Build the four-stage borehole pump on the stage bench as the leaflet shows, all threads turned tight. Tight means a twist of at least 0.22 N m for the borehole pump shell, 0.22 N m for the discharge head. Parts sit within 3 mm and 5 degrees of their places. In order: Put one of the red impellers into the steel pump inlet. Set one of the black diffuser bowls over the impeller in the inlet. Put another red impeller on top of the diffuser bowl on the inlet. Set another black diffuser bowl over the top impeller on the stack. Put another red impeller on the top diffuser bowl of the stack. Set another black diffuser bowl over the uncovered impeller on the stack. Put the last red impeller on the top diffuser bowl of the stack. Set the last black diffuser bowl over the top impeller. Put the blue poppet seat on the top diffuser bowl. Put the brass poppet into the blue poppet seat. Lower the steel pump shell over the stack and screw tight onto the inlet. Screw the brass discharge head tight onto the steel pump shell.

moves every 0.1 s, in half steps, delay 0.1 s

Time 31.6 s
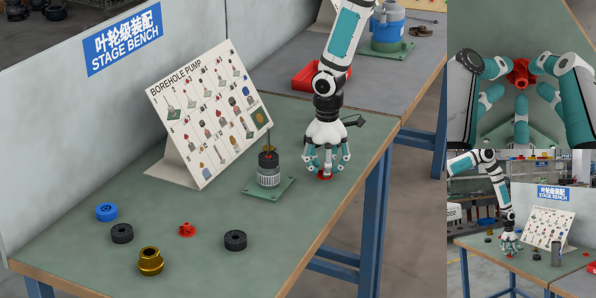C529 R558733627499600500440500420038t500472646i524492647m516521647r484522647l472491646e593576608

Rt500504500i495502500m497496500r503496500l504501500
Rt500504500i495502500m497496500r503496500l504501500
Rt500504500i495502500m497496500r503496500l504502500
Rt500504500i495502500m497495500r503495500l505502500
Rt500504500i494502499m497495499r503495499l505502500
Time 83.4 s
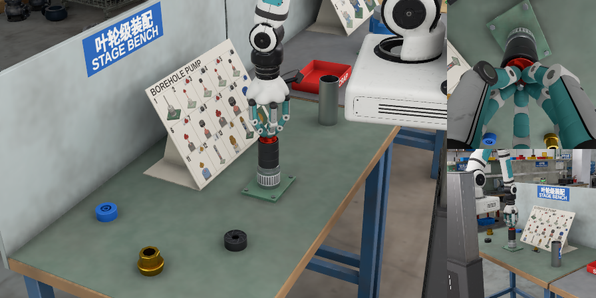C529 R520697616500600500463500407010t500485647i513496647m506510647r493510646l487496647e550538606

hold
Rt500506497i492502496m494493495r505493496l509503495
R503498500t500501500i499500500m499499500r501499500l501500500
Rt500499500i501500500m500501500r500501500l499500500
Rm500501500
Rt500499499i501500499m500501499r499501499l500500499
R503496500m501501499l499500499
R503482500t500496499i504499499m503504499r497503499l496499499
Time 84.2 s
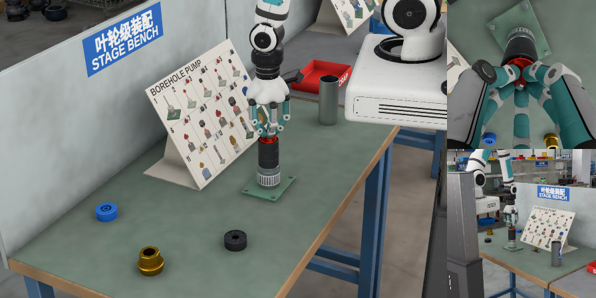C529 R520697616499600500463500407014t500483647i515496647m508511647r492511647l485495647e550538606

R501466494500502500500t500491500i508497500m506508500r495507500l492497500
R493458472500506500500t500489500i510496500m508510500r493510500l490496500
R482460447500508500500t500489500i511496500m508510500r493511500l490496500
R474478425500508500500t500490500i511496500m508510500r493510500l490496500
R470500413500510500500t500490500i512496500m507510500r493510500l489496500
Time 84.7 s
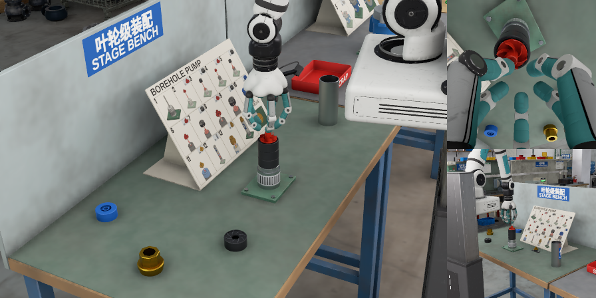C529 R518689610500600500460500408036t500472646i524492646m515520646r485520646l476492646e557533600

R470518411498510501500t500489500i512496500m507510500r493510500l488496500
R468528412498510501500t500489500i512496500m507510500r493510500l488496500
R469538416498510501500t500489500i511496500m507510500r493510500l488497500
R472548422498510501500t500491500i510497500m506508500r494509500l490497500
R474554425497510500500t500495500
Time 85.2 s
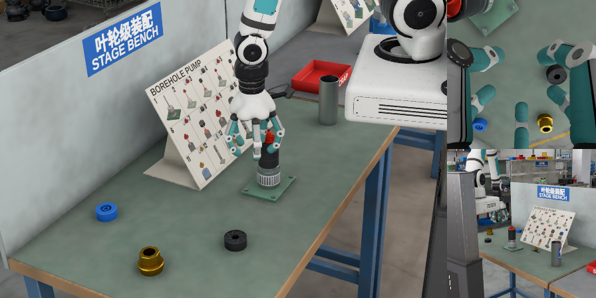C529 R508694586499600501451501413070t500456646i541487646m525535646r475534646l459487646e548538587

R475558427497510500500
R475560427498510501500
R475558430498510501500
R479550437498508501500
R482542447498506501500
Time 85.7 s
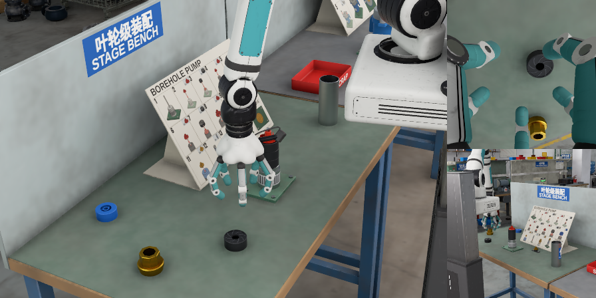C529 R501711565500600501443500418082t500451646i547485646m529540646r471540646l453485646e533552573

R488530463
R494518477
R498508488
hold
hold
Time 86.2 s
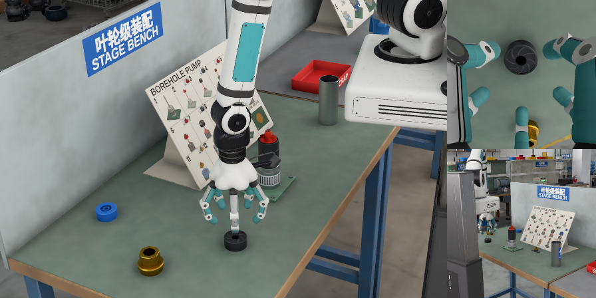C529 R497718555499600500441500419083t500451646i547485646m529540646r471540646l453485646e529559566

hold
hold
R501512502t500502500i499500500m499499500r500499500l501500500
R501526502t500505500i496501500m497496500r502496500l504501500
R503536503
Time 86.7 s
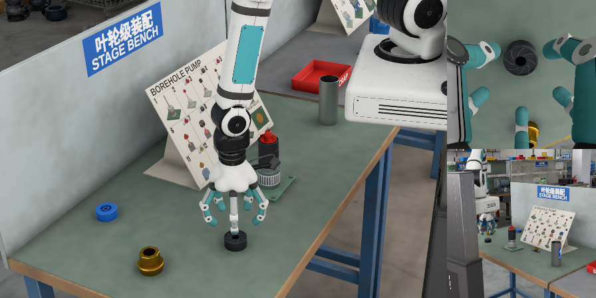C529 R497721555499600500441500419082t500451647i547485646m528539646r471540646l453485646e528560566

R503542503t500505500i496502500m497496500l504501500
R503544500t500505500i496502500m497496500r502497500l504501500
R503540500t500505500i496502500m497496500r502497500l504502500
R501532502t500505500i496501500m497496500r502497500l504502500
R503522503t500505500i496501500m497496500r502497500l504502500
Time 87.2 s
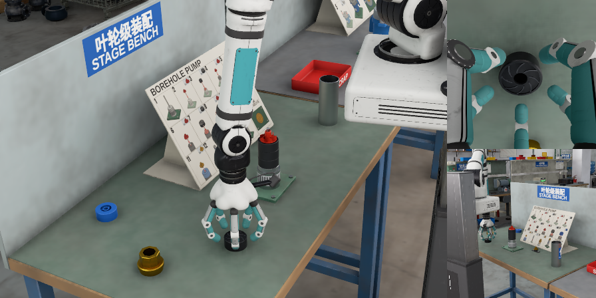C529 R497732555500600500441500419067t500460647i541487646m524533646r474535646l459487646e522570564

R503510503t500505500i496501500m497496500r502497500l504501500
R503502500t500505500i496501500m498496500r502497500l504501500
Rt500505500i496501500m497496500r502497500l504501500
Rt500505500i496501500m497496500r502497500l504501500
Rt500505500i496501500r502497500l504501500
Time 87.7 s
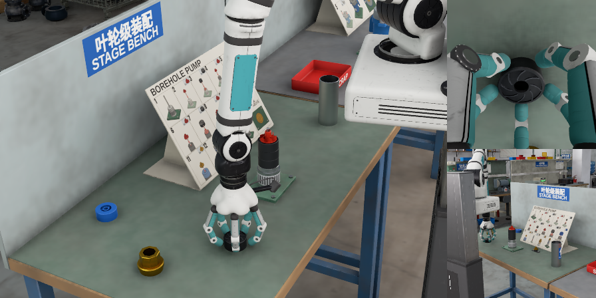C529 R497735555499600500441500419054t500467647i535489646m520528646r477531646l465489646e521573564

Rt500499500i496501500m500501500r502497501l504501500
Rt500499500i496501501m501500500r502497501l504501501
Ri496501500r499501500l499500500
Ri495502500l499500500
Rt500503499i496501499m497497499r503496499l504502499
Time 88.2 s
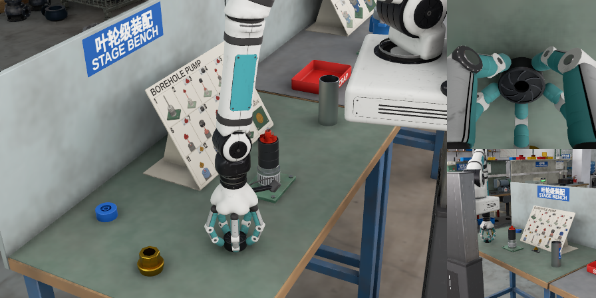C529 R497734555499600500441500419053t500467647i531490647m521528647r479529647l467489647e521573564

Rt500507497i492503496m494492496r507490496l511504496
Rt500511496i487504494m491487494r511486494l517505494
Rt500511496i486505493m490487494r510486494l517505493
Rm491488494
R503494503
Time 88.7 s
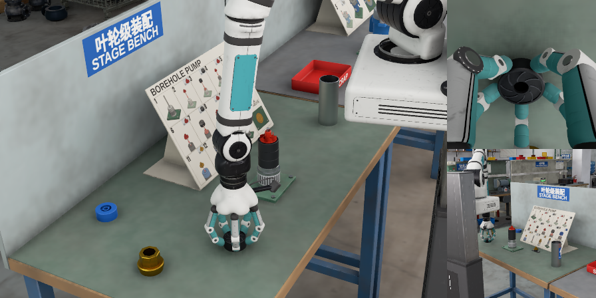C529 R497735555499600500441500419049t500470646i528490646m519525646r480528646l469490646e521573564

R503478503
R504460505500502500500
R510438518500508500500
R515422537500512500500
R522420555500514500500
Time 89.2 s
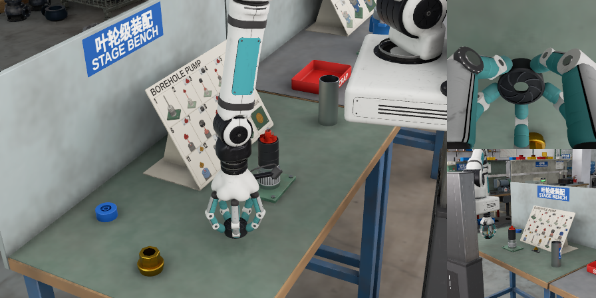C529 R498724558499600500438500422049t500470646i528490646m519525646r480528646l469490646e524566566

R528424568500516500500
R530428574500516500500
R531430575500516500500
R530430577502516499500
R530430577502516499500
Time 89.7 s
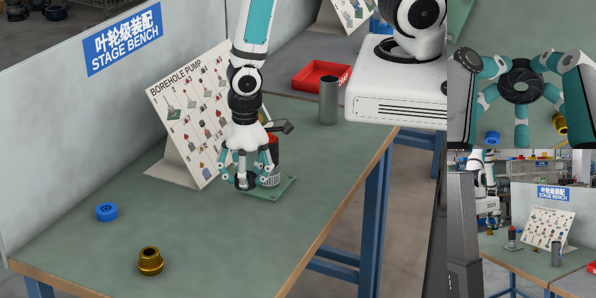C529 R505704577499600500427499432049t500470646i528490646m519525646r480528646l469490646e537546581

R533436580500516500500
R534444584500516500500
R536456590502516499500
R536466593502516499500
R533478587502512499500
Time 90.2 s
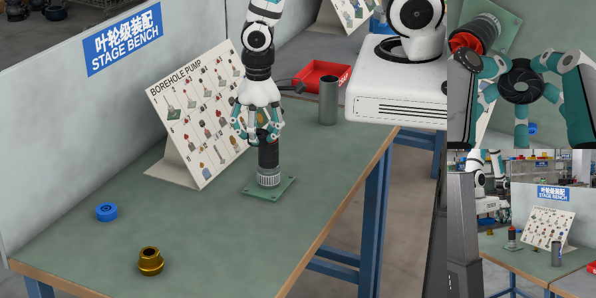C529 R514689600499600500417499444049t500470646i528490646m519525646r480528646l469490646e554534594

R531488578502510499500
R523494559
R514498538
R508500519i487505494m490489495r509486494l516506493
hold
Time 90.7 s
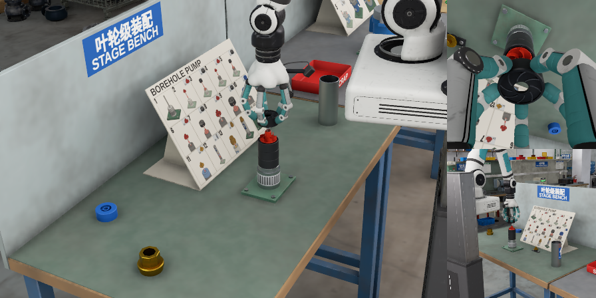C529 R520687616499600500414500449049t500470646i528490646m519525646r480528646l469490646e561531602

hold
hold
hold
R501510502
R500524500
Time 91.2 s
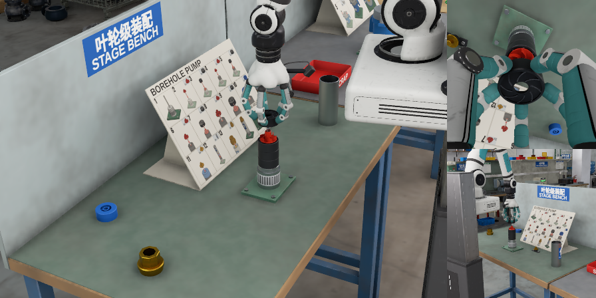C529 R520687616500600500414500449049t500470646i528491646m519526646r480528646l469490646e561531602

R500534500
R501538502
R501532502
R501524502
R503520500
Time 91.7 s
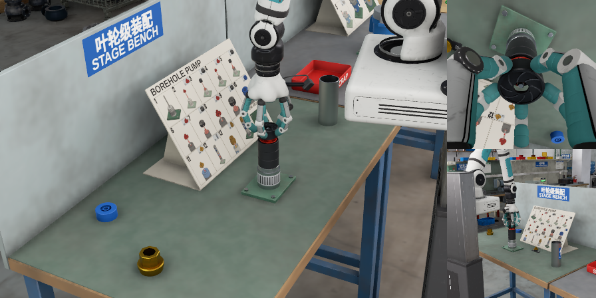C529 R520696616500600500414500449049t500470646i528491646m519526646r480528646l469490646e552537605

R504516502
R503508500i487504495m491489494l516507493
R503502500
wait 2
Rt500505498i493502497m495494497r505493497l508503497
R503500500t500499500i499500500m499500500r500499500l501500500
Ri501500500m500501500r499500500l499500500
Rr499500500
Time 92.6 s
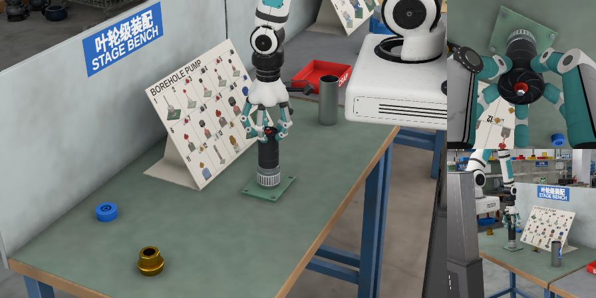C529 R520699616500600501414500449051t500469646i529490646m520526646r479529646l468489647e549539607

Rt500499500i501500500m500501500r500501500
R501498502m501501500r500501500l499500500
R501486502t500494500i505498500m503504500r498504500l496499500
R503472500t500491500i510497500m505507500r495507500l491497500
R506458501t500488500i512496500m506509500r493509500l489497500
R504452502r495506500l493498500
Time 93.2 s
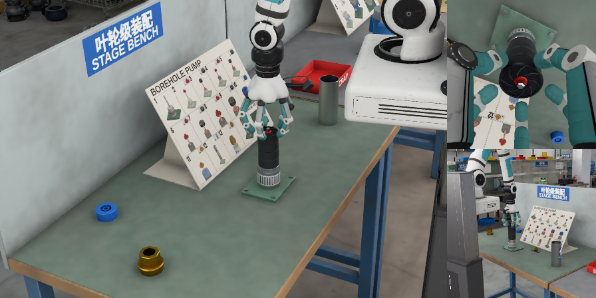C529 R520695616500600500414500449064t500461646i536488646m523532646r475534647l462488647e551537606

R501458502r498503500
R501472502r501500500
R503486500r501499500
hold
hold
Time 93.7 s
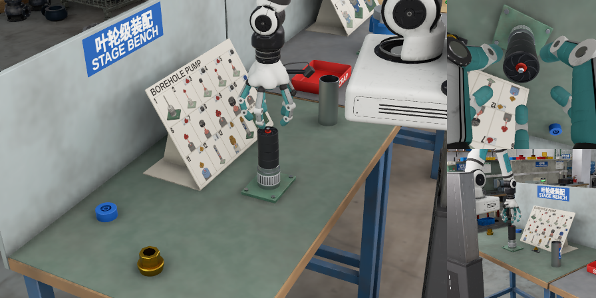C529 R520687616500600500414500449076t500454646i543486646m527537646r473538647l457486647e560532603

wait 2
B500501500
B499508500
B499522500
B499535500
B499541500
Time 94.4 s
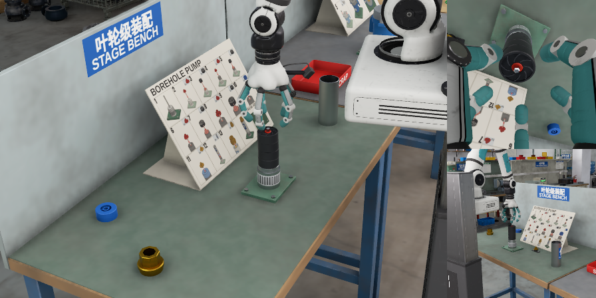C529 R520687613500600500414500449076t500454646i543486646m527537646r473537647l457486647e559532599

B498540501
B499532501
R505498506498502501500 B499518500
hold
hold
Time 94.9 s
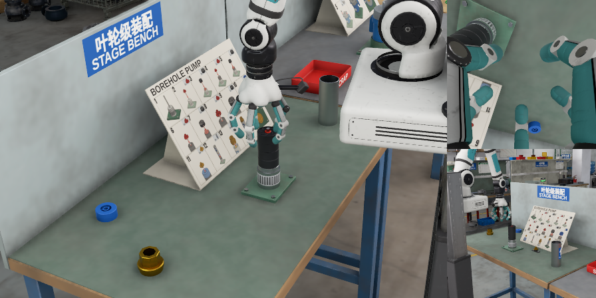C529 R514687593500600501414500449076t500454646i543486646m527537646r473537647l457486647e554532581

hold
hold
hold
hold
hold
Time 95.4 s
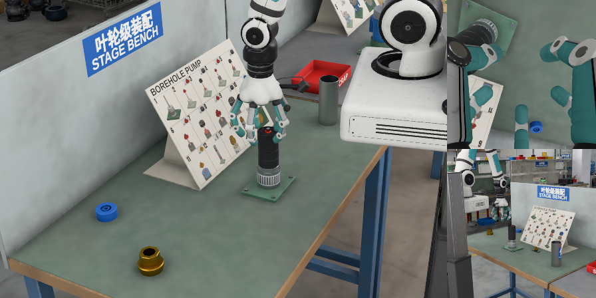C529 R515687595499600500414499450076t500454646i543486646m527537646r473537647l457486647e555532581

hold
R486504502500498500500t500498500i502499500m501501500r499501500l498499500
R466510500500496500500t500496500i504499500m502503500r498503500l496498500
R443516498500492500500
R424522496500490500500
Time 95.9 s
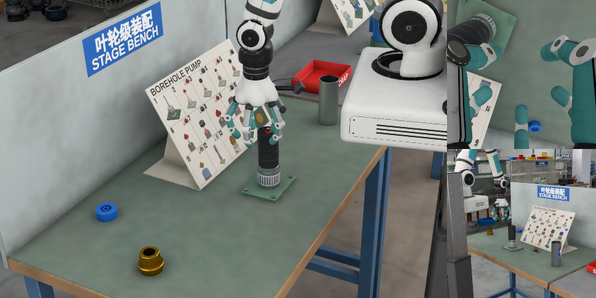C529 R511688594499600500414500448079t500453646i545485646m528538646r472538647l455486647e551533582

R412528495500490500500l499500500
R408528496498488501500
R408528496498488501500
R408528496500488503500
R408528496501488502500
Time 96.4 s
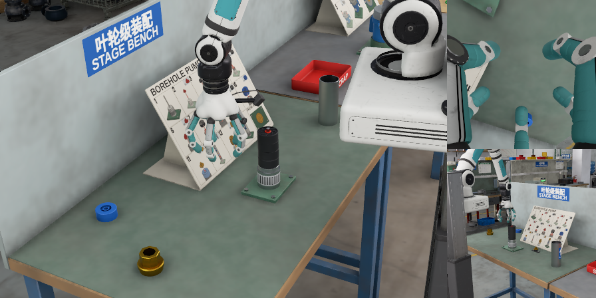C529 R486696593500600500420500440083t500451646i547485646m529540646r471540647l453485647e535544582

R407526497501488502500
R407528497500488503500
R408528496498488501500
R408528496498488501500
R408526496500488503500
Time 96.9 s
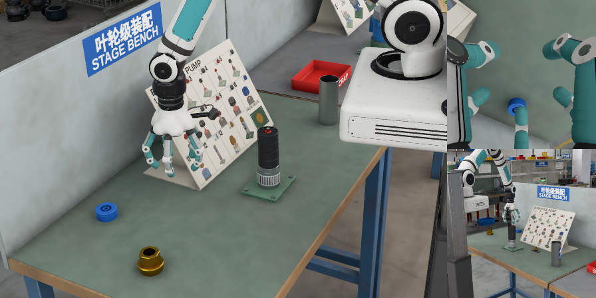C529 R460704592500600500428500431083t500451646i547485646m529540646r471540647l453485647e520560581

R409526497501488502500
R408528496501488502500
R408528496500488503500
R409526497500488503500
R418522498500492503500
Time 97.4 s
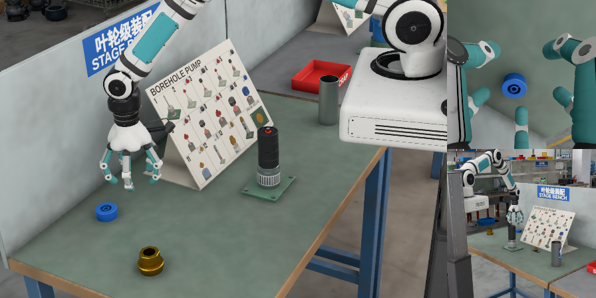C529 R434713590500600500437500423083t500451646i547485646m529540646r471540647l453485647e508580580

R431520498500494503500
R449514498
R467508498
hold
R498498501500500500500
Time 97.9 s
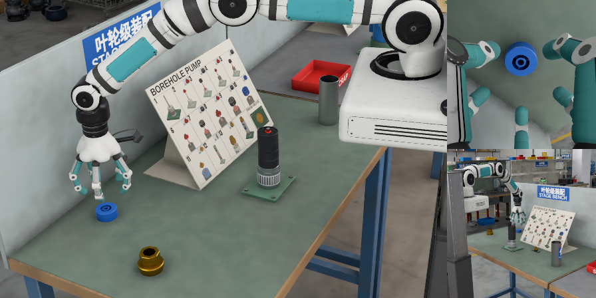C529 R416718589499600500440500420083t500451646i547485646m529540646r471540647l453485647e503601579

hold
hold
hold
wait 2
R501496502
hold
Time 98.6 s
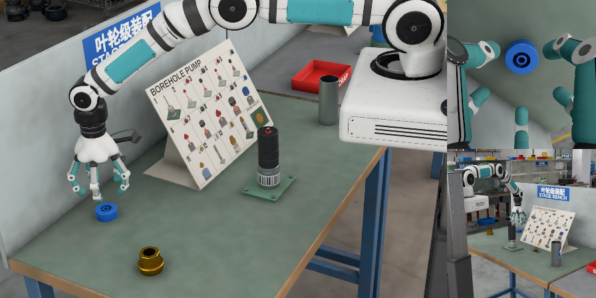C529 R416718589500600500440500420083t500451646i547485646m529540646r471540647l453485647e503602579

hold
hold
R504512502t500503500i497501500m498498500r502497500l503501500
R504526502t500505500i495501500m497496500r503496500l505502500
R506540501r503496500
R504544499t500505500i495501500m498496500r503496500l505502500
